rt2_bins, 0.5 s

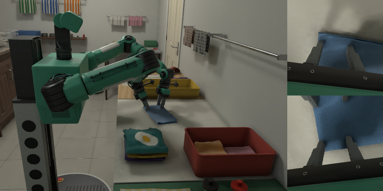R 495 204 23, 39 10 -91, 21 -98 -2, 46. L 587 221 23, -14 -4 -99, 21 -98 1, 50. Base. Camera 315 -1192 610, 11 93 -34, 99 -10 3

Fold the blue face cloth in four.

0 130 128 124 128 128 128 148 127 127 124 128 128 128 140 128 128 128
